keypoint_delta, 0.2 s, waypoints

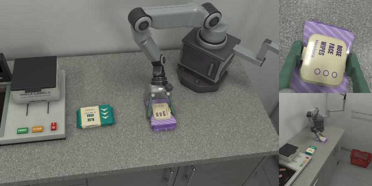R 142 1020 744, 11 74 -66, -99 1 -15, 87. Camera 1953, 4 77 64, 100 -5 0

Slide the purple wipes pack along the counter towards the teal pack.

R493500496481500488488500508
